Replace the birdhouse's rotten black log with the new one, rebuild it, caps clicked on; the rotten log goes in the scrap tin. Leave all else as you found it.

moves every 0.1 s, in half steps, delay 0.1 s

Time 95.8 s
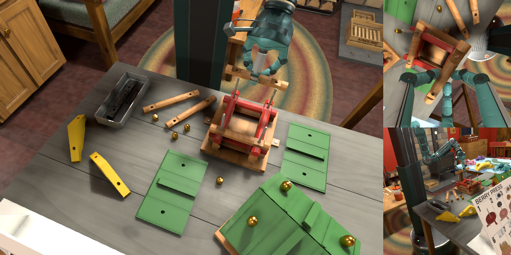C555 R544603365497600494539506592023t500475652i515509650m485509650e520576435

R502506501501498498500
R500504500
hold
R500504500499500502500
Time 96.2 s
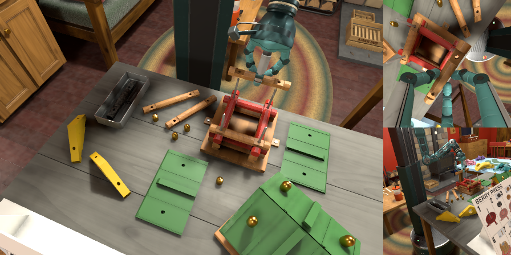C555 R546605366498600495536505593023t500475652i515509650m485509650e520576436

R502508501495500506500
R500512503
R502514501
R500514500
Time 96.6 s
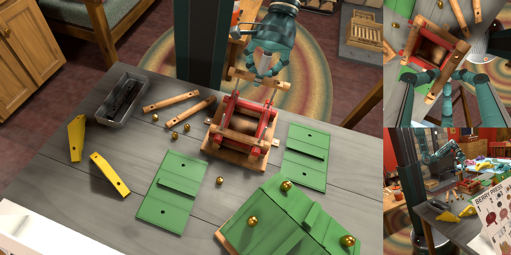C555 R546606366495600493536508593023t500475652i515509650m485509650e519576436

R500514500
R500514500
R500516500
R500528500
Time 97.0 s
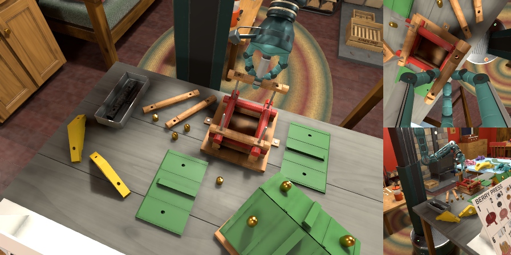C555 R546608366495600493536508593023t500475652i515509650m485509650e519576437

R500542500
R500552500
R500554500
R500552500
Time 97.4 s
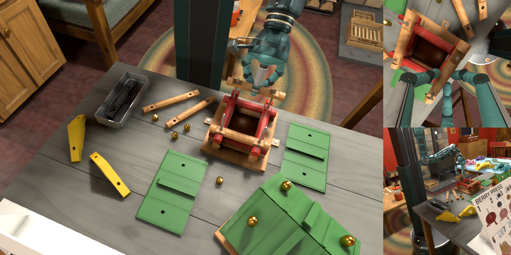C555 R546616366495600493536508593023t500475652i515509650m485509650e517576439

R500552500
R500542500
R500524500
R500510500
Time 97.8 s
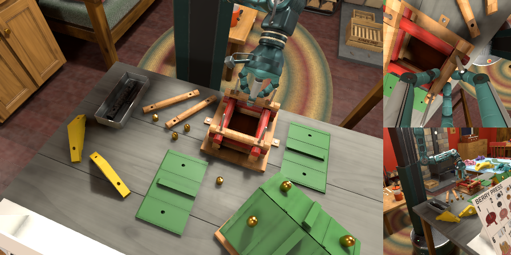C555 R546626366495600493536508593023t500475652i515509650m485509650e516576440

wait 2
R500502500
hold
Rt500507497m504498498
Rt500503498i501500500m499501500
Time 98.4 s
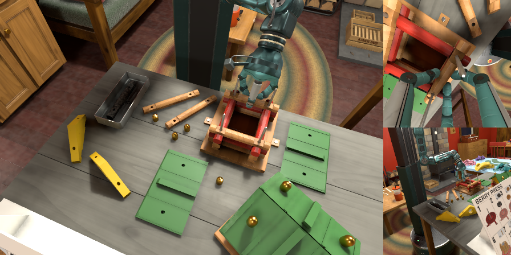C555 R546627366495600493536508593023t500475652i515509650m485509650e516576440

Rt500497500i508505502m492505502
Rt500494501i512507503m488507503
Rt500494501i512507503m488507503
Ri507504502m493504502
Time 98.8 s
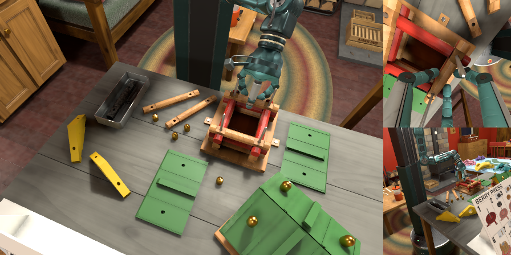C555 R546627366495600493536508593038t500471652i523513652m477513652e516576440

hold
hold
R500494500
R500470500
R493442502500504500500
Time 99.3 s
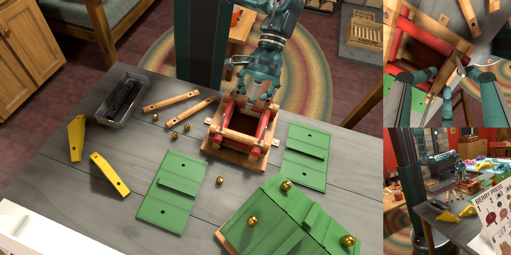C555 R546626366495600493536508593047t500468653i527516653m472516653e516576440

R481414508501514498500
R461404517504528495500
R433418526509546492500
R408450531512562492500
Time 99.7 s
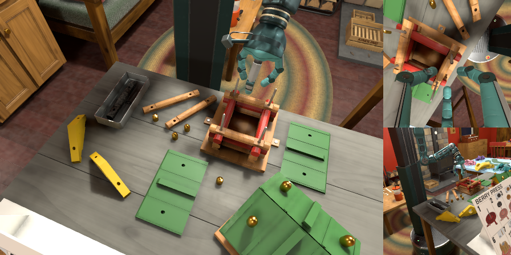C555 R542610368497600494545507589047t500468653i527516653m472516653e517576440

R391486530510572490500
R383518526508574493500
R383542521505570497500
R385556515503566500500
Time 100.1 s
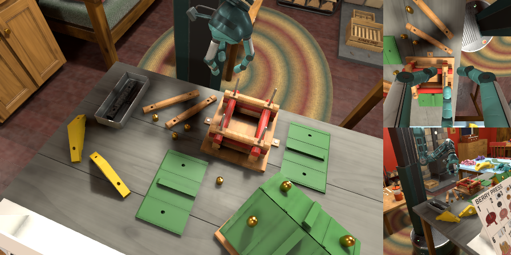C555 R521604375503600501581497558047t500468653i527516653m472516653e517576442

R390568509500560503500
R396576501501554506500
R401580495499548507500
R412578491499542507500
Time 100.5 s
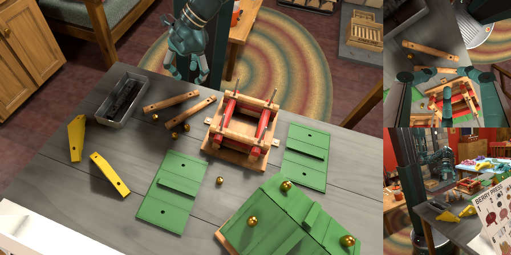C555 R498617377504600500598496519047t500468653i527516653m472516653e518575444

R432564491501532506500
R455544492501520506500
R478524495
hold
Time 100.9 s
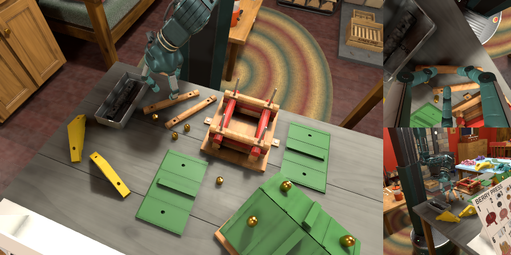C555 R485629376501600500600499496047t500468653i527516653m472516653e518576439

hold
hold
hold
R501522498500504500500
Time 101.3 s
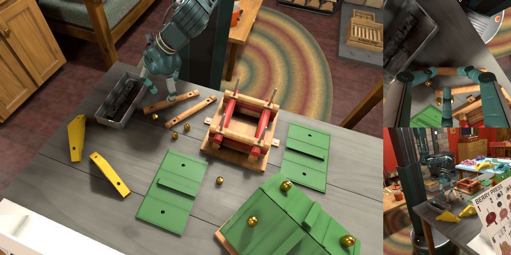C555 R483630376500600500600500494047t500468653i527516653m472516653e518576438

R503540500
R503546500
R500542500
R500534500498502499500
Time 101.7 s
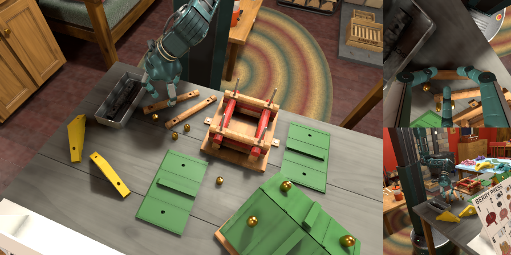C555 R483637376500600500600500493047t500468653i527516653m472516653e518576438

R500526500
R500514500500500500500
hold
hold
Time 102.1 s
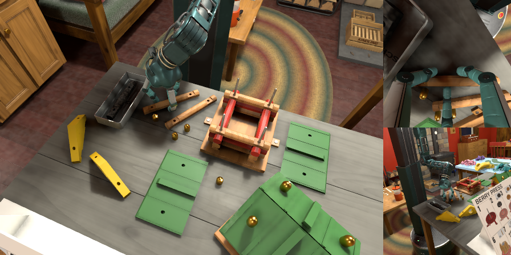C555 R483642376500600500600500492047t500468653i527516653m472516653e518576438

Rt500503500i496498500m503498500
Rt500509500i492495500m508495500
Rt500512500i489494500m511493500
Rt500503499i496498498m504498498
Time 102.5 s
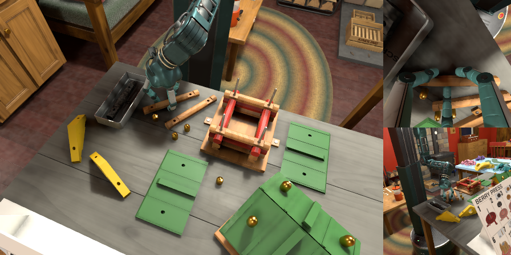C555 R483642376500600500600500492037t500474653i523513653m477514653e518576438

Rt500506498i492495497m508495497
Rt500507496i489494494m511493494
R500498500t500508497m512493495
R503476500
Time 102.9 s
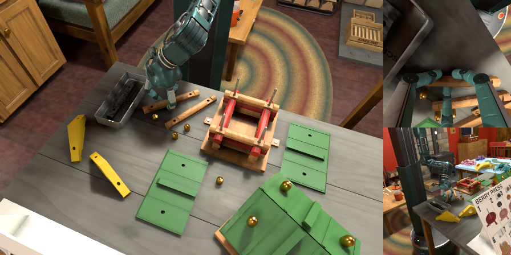C555 R483642376500600500600500492025t500480651i516509651m480512652e518576438

R508450496498496499500
R527422486495488493500
R549406478493480489500
R566404469493474487500
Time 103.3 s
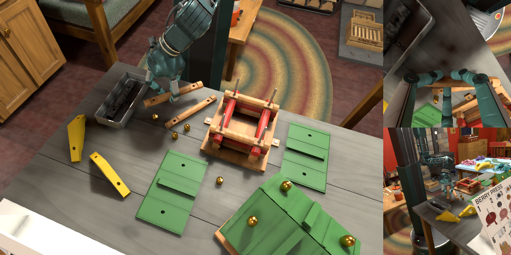C555 R487629374503600497600497498024t500481650i515509650m479512653e518576439

R579414463493470487500
R589426457494466488500
R597438453496464489500
R601446448498464493500
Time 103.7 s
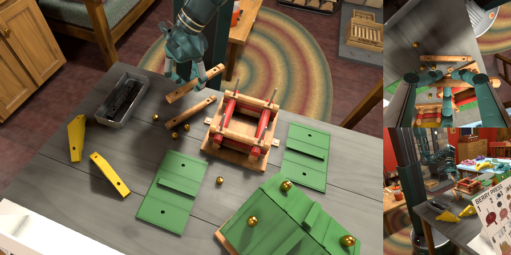C555 R504611365512599494597490520024t500481650i515509650m479512653e518576436

R607456445500464497500
R612468444500464503500
R614478445501466506500
R612490444498468509500
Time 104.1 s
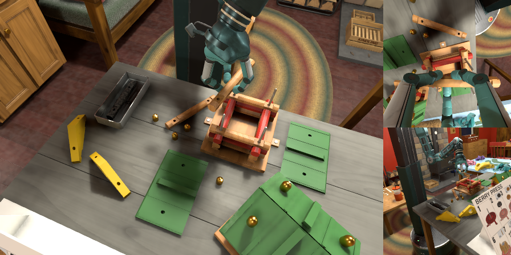C555 R527602354513599497589490545024t500481650i515509650m479512653e521574423

R607502448498470512500
R584516460498476509500
R555522473498484506500
R526518487
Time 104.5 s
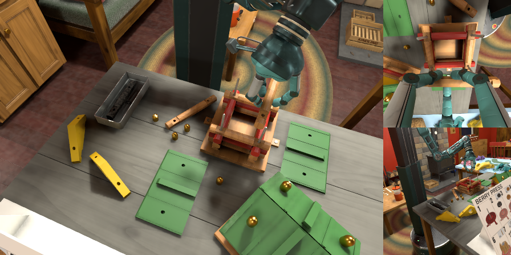C555 R545602344506600499580496560024t500481650i515509650m479512653e530570411

hold
hold
hold
R497508500498500499500
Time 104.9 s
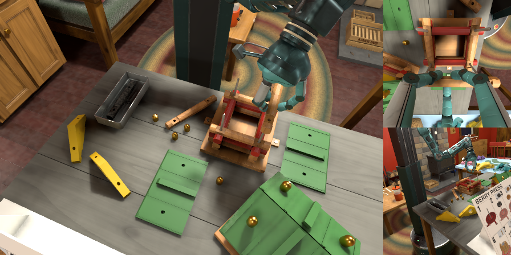C555 R548604343505600498578497563024t500481650i515509650m479512653e532570410

R498512499497498500500
R498514499
R500514500
R499514502
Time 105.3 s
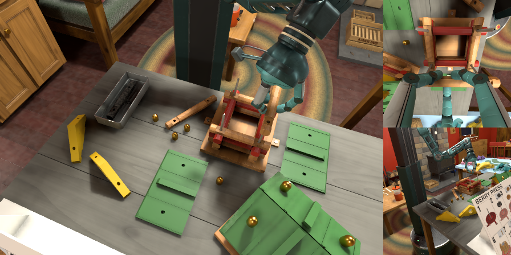C555 R548606342505600497577498563024t500481650i515509650m479512653e531570411

R499514502
R500514500
R500518500
R500528500
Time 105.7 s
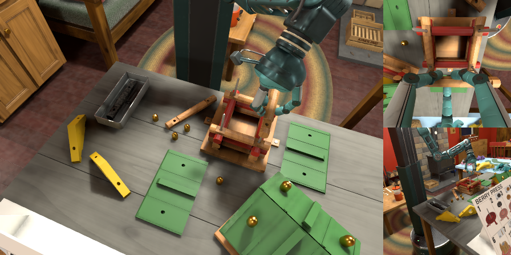C555 R548609343505600497577498563024t500481650i515509650m479512653e531571412

R500540500
R500546500
R500546500
R500544500
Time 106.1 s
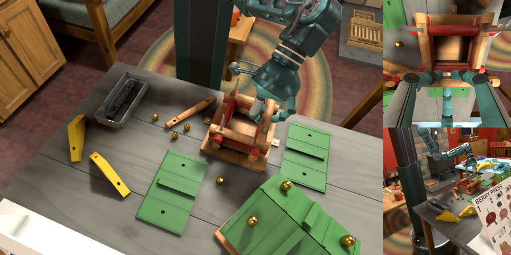C555 R548617342505600497577498563023t500482650i515509650m479512653e530571414

R500542500
R499530502
R499518502
hold
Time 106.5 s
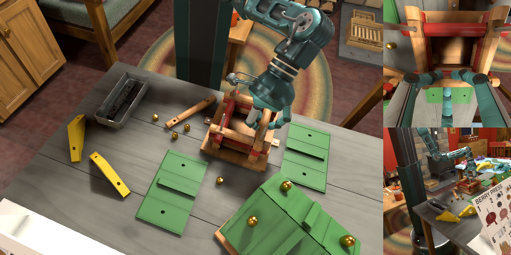C555 R548624343505600497577498563023t500482650i515509650m479512653e530571415

R500504500
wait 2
Rt500502499i495497498m511494495
Rt500496500i502501500m504498497
Rt500489502i510506502m497502499
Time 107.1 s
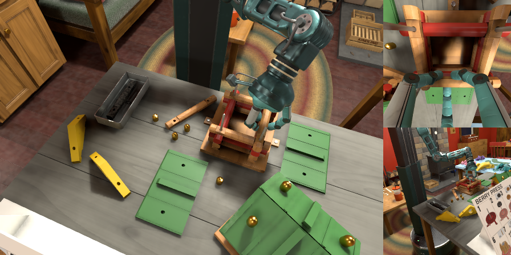C555 R548624343505600497577498563023t500482650i515509650m479512653e529571415

Rt500488502i512507502m494503500
Rt500490502i512507502m494504500
Ri506504501
Rt500498500m498501500
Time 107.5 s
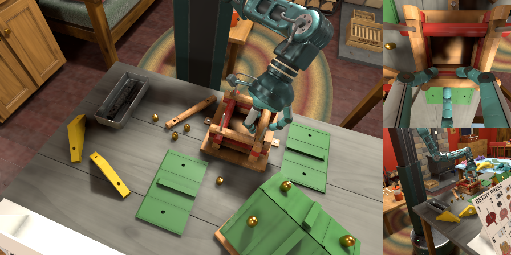C555 R548624343505600497577498563045t500469652i526515652m474515652e529571415

hold
R499486502i499500500
R496458502500502500500
R477438510500506503500
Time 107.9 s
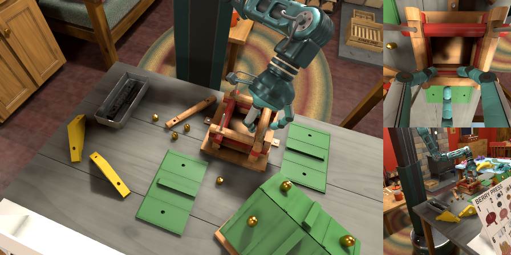C555 R548622343505600497577498563047t500468652i527516652m472516652e529571415

R447432524501514506500
R416454540499522507500
R393488547501530508500
R382522551504534508500
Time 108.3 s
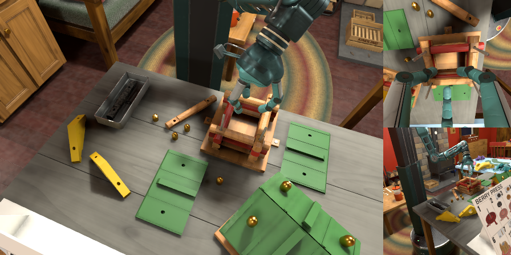C555 R535610349501600496584502554047t500468652i527516652m472516652e527573418

R382546551503536505500
R391562548503536503500
R397574545503536500500
R413572538503530497500
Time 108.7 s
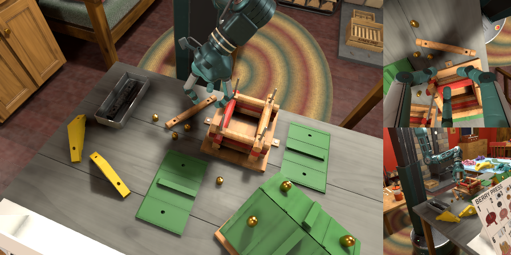C555 R513618359498600499594503533047t500468652i527516652m472516652e520575429

R436560528503524497500
R462540515501516498500
R485520506
hold
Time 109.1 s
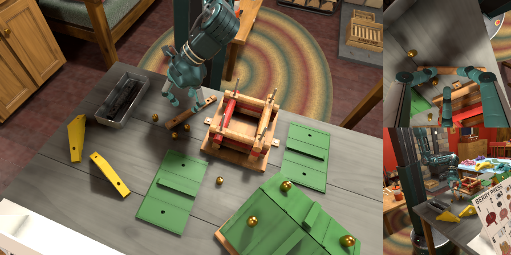C555 R499630365501600500599499515047t500468652i527516652m472516652e518576434

hold
hold
hold
R501520498
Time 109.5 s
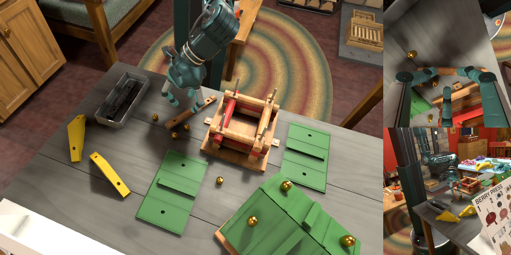C555 R499631365500600500599500515047t500468652i527516652m472516652e518576434

R503540500
R504546501
R503542500
R500534500498502499500
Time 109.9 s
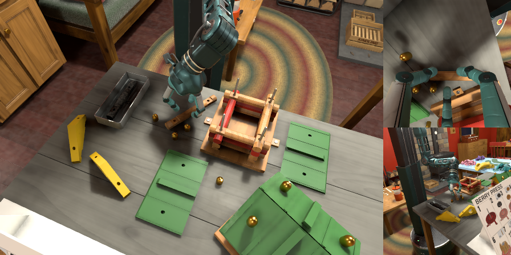C555 R500638366500600501599500515047t500468652i527516652m472516652e518576434

R500524500
R500514500
hold
hold
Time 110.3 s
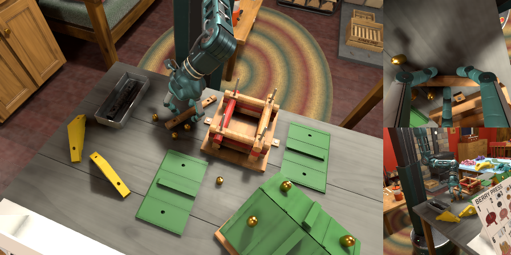C555 R500642365501600500599499514047t500468652i527516652m472516652e518575433

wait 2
Rt500502500i498499500m502499500
Rt500508500i493496500m507496500
Rt500511500i490494500m510494500
Rt500511500i491495500m510494500
Rt500502500i496498499m504498499
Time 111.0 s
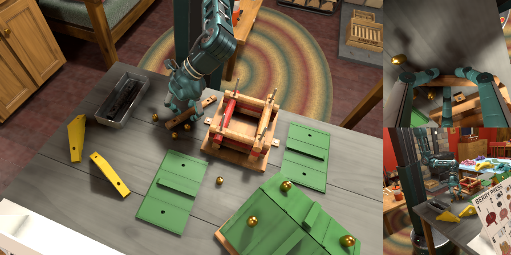C555 R500642365501600500599500514035t500475652i522513653m477513652e518575433

Rt500503498i494496496m507496496
R500498500t500506497i490495495m511494494
R501476498500498500500t500506497i491495495
R505446497502496501500
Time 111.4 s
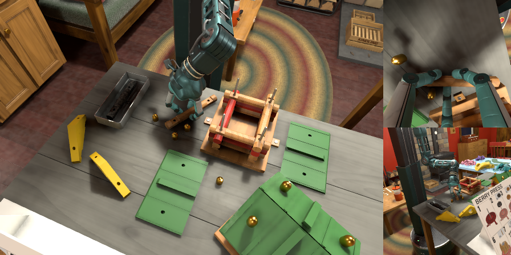C555 R500642365501600500599500514027t500478652i518510651m479512652e518576433

R516416490504486498500
R531396481505476497500
R548390472507466495500
R563398466504458495500
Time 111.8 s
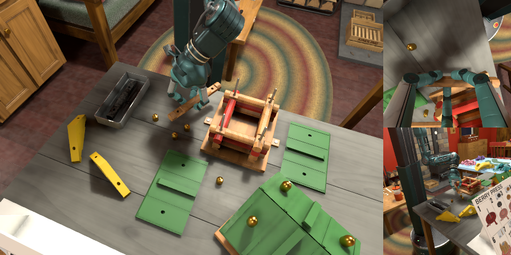C555 R503625363501600502597498523024t500481651i515509650m479512652e518575432

R577416459498452496500
R581434457494452495500
R569464466491462495500
R549490475491476495500
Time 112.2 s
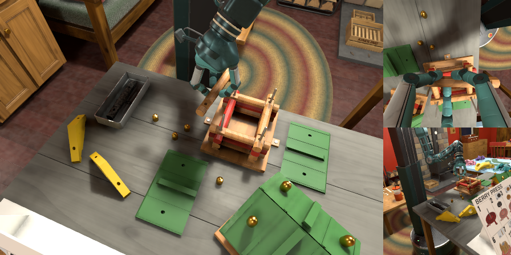C555 R518606355503600502584496553024t500481651i515509650m479512652e520574424

R526502487494488498500
hold
hold
hold
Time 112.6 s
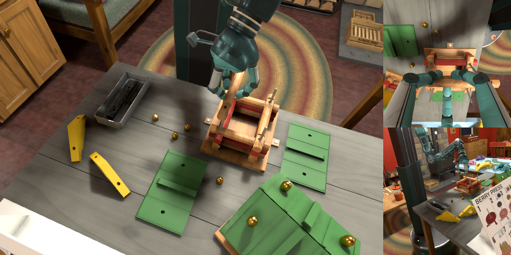C555 R525604352504600498578498563024t500481651i515509650m479512652e522574423

R500508500498500499500
R502514501
R502516501
R500514500
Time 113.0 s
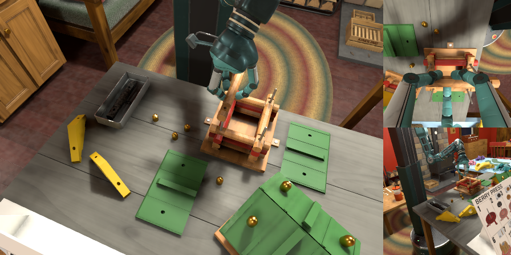C555 R525606352505600497578498563024t500481651i515509650m479512652e521574424

R500514500
R500514500
R500514500
R500518500
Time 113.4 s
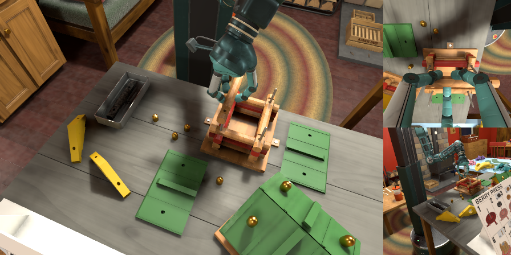C555 R525608352505600497578498563024t500481651i515509650m479512652e521574424

R500528500
R500538500
R500544500
R500546500
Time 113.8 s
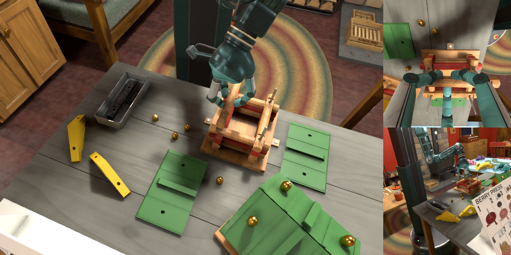C555 R525613352505600498578498563024t500481650i515509650m479512652e521575426

R500546500
R500542500
R500530500
R500518500
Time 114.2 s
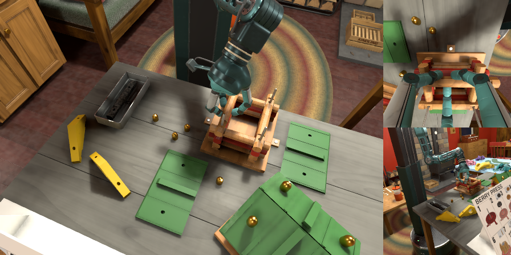C555 R525622352505600498578498563024t500481650i515509650m479512652e520575428

hold
hold
hold
Ri495497498m510494496
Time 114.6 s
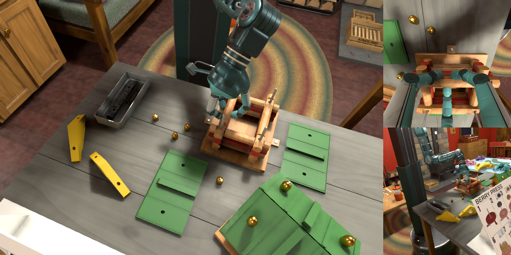C555 R525624352505600497578498563024t500481650i515509650m479512652e520575428

Rt500499500i499499499m506496497
Rt500493501i506504501m499500499
Rt500488502i511506502m494503500
Rt500489502i512507503m494504501
Rm494503501
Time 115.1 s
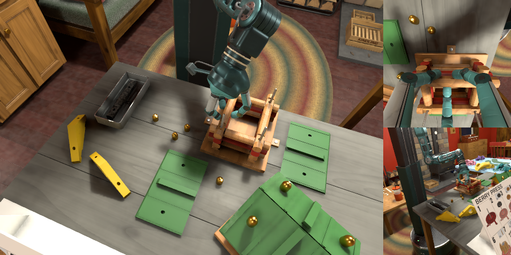C555 R525624352505600497578498563033t500475651i520511651m478513652e520575428

Ri504502501m497501501
Rm499500500
R500498500
R496474499
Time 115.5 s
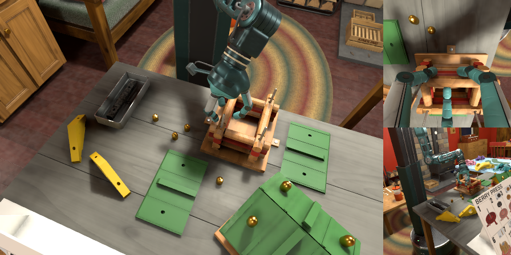C555 R525624352505600497578498563047t500468653i528516653m473516653e520575428

R487450497
R458438492500506500500
R423442487500512500500
R393464483500518500500
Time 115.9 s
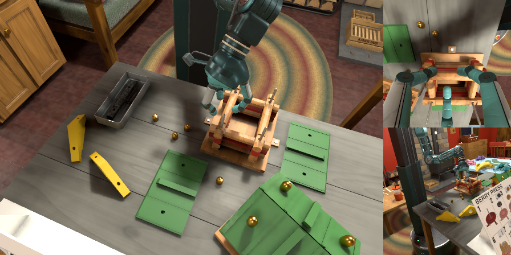C555 R521615351505600497579498562047t500468653i528516653m473516653e520575427

R374488480502520501500
R369506481502520501500
R369512481500520503500
R370518482500520503500
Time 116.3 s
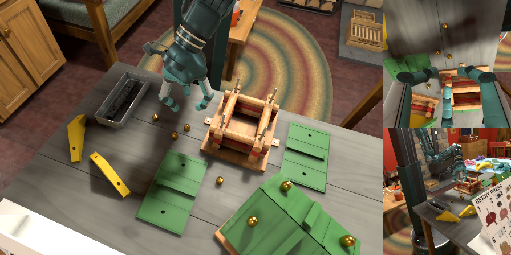C555 R496611348505600497586497551047t500468653i528516653m473516653e516574421

R370522482500520503500
R370524482502520504500
R370526482502520504500
R370524482502520504500
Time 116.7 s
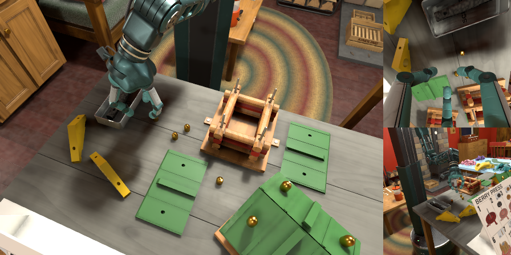C555 R469614345504600498593497538047t500468653i528516653m473516653e507571413

R369524484502520504500
R370522485502520504500
R376520487502520504500
R399514491502516504500
